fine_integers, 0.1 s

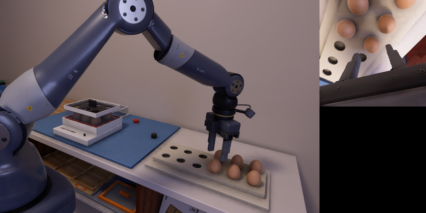R 479 -376 100, 0 0 -100, -64 -77 0, 56. Base. Camera -139 -481 426, 85 44 -29, 48 -88 6
47893,-37630,9999,29553,-10643,-14,5637,0,0,0

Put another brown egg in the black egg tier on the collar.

47951,-37668,9239,29555,-10646,-12,5637,1,8,0
